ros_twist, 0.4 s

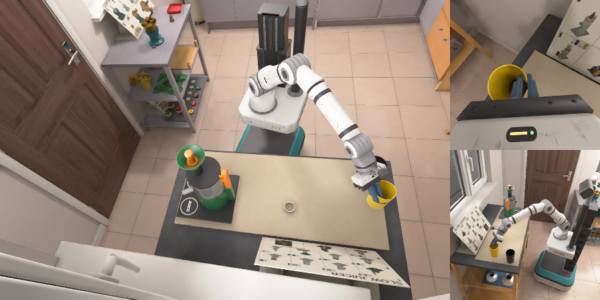R 546 615 150, 36 53 -77, 79 -61 -5, 8. Camera 1062 407 1153, -44 -34 -83, -39 91 -16

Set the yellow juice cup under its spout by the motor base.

twist: {linear: {x: -0.007, y: -0.087, z: 0.052}, angular: {x: 0.00, y: 0.01, z: -0.07}}
gripper: {position: 0.000}
